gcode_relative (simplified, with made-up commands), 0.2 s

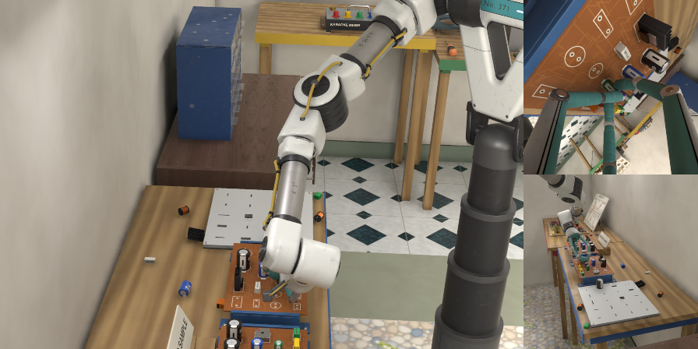R 470 -184 47, -38 -68 -63, -30 -55 78, 12, tips 0 13 191, 11 5 200, -12 4 200. Base. Camera 1498 844 1033, -61 -65 -45, -74 67 2

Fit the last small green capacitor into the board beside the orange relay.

G91 G1 X0.0 Y0.0 Z0.0 A0.0 B0.0 C0.0 S9.7
M100 (thumb) 0.0 22.2 -11.4
M100 (middle) -0.1 1.2 0.1
